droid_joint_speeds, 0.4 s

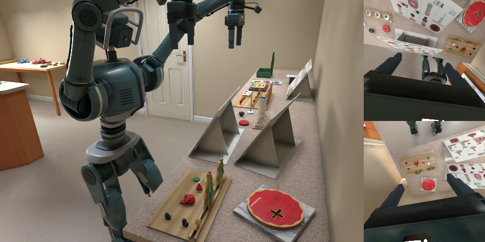R joints 158 6 -134 59 -20 107 -143, 409 -83 1445, 0 0 -100, 0 100 0, 110. L joints 147 22 -137 52 -39 109 -163, 490 260 1408, 0 0 -100, 0 -100 0, 110. Torso joints 488. Base. Camera 777 -836 1522, -42 82 -39, 90 44 -4

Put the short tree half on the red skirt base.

[0.00, 0.00, 0.00, 0.01, 0.00, 0.00, 0.00, 0.00, 0.00, 0.00, 0.00, 0.00, 0.00, 0.00, 0.00, 0.00, 0.000, 0.144, 0.159, 0.019]
